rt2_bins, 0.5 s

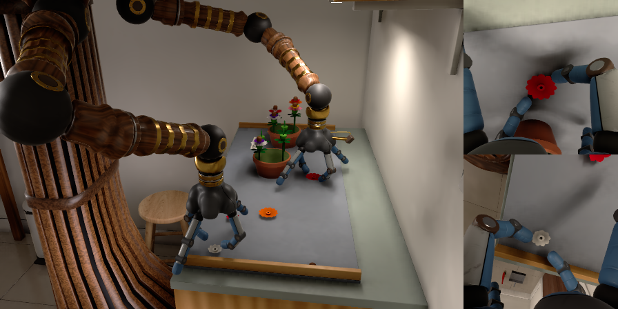R 441 -330 877, -1 0 -100, 90 -43 -1, 43, tips 0 -31 162, 146 0 157, 0 31 163, -146 0 158. L 710 105 863, 0 0 -100, 62 -79 0, 57, tips 0 38 169, 146 0 157, 0 -38 169, -146 0 158. Base. Camera 631 -1174 1511, -15 90 -41, 99 15 -3

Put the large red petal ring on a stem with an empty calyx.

0 128 128 128 128 128 128 198 128 128 128 128 128 128 128 128 128 128 128 128 128 128 124 128 128 128 194 128 123 123 128 128 128 128 132 123 128 128 128 128 128 128
